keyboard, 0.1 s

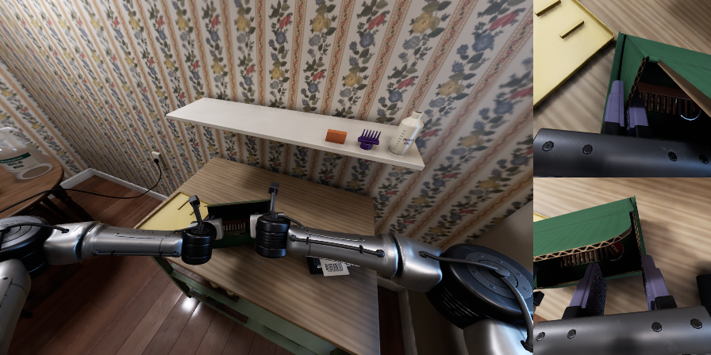R -2 459 335, -9 67 74, 100 2 10, 42. L -191 521 367, -11 59 80, 99 -2 16, 3. Base. Camera 636, 0 65 76, 100 0 0

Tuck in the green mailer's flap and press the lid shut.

R> a11 r17 s9 k3 z40 L> z2
